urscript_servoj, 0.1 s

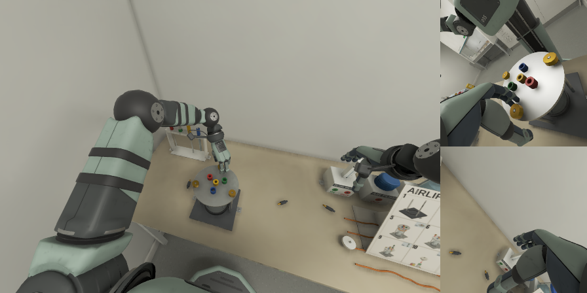R joints 168 44 31 127 52 -7 -20, 457 -248 360, 1 0 -100, 100 0 1, 81, tips 13 -10 103, 18 89 104, 3 90 105, -11 90 102. L joints 118 9 8 72 -41 -69 -99, 494 127 193, -1 0 -100, 70 72 0, 48, tips 9 -2 104, 20 -63 106, 5 -62 105, -8 -34 56. Torso joints 744. Base. Camera 134 22 717, 65 19 -73, 28 -96 0
servoj([2.9371, 0.7630, 0.5446, 2.2079, 0.8995, -0.1302, -0.3408]) # right
rq_move(0) # right
set_thumb([0.013, -0.010, 0.103]) # right
set_index([0.018, 0.089, 0.104]) # right
set_middle([0.003, 0.090, 0.105]) # right
set_ring([-0.011, 0.090, 0.102]) # right
servoj([2.0596, 0.1499, 0.1422, 1.2533, -0.7237, -1.2038, -1.7304]) # left
rq_move(104) # left
set_thumb([0.009, -0.002, 0.104]) # left
set_index([0.020, -0.063, 0.106]) # left
set_middle([0.005, -0.062, 0.105]) # left
set_ring([-0.008, -0.034, 0.056]) # left
set_torso([0.744])
set_base([0.000, 0.000, 0.0000])

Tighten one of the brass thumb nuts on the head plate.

servoj([2.9342, 0.7610, 0.5453, 2.2052, 0.8982, -0.1302, -0.3410]) # right
servoj([2.0578, 0.1493, 0.1423, 1.2501, -0.7232, -1.2047, -1.7305]) # left
rq_move(149) # left
set_thumb([0.013, -0.016, 0.105]) # left
set_index([0.020, -0.062, 0.106]) # left
set_middle([0.005, -0.063, 0.105]) # left
set_base([-0.001, 0.000, -0.0004])
